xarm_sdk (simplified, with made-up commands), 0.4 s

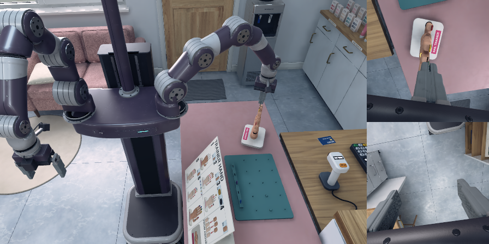R 341 -230 409, 0 0 -100, 0 100 0, 94. L -118 630 286, 1 0 -100, -38 -92 0, 1. Base. Camera 834 220 1105, -71 1 -70, 4 100 -3
right.set_servo_cartesian([341.1, -230.2, 409.3, -180.0, 0.0, -180.0])
right.set_gripper_position(850)
left.set_servo_cartesian([-118.5, 630.4, 285.8, 179.9, -0.4, -22.3])
left.set_gripper_position(9)
base.move(0.0, 0.0, 0.0)

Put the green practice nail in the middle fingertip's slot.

right.set_servo_cartesian([341.2, -230.3, 409.2, -180.0, -0.1, -180.0])
left.set_servo_cartesian([-118.6, 630.8, 270.4, 180.0, -0.4, -22.4])
left.set_gripper_position(0)
base.move(0.0, 0.1, 0.0)
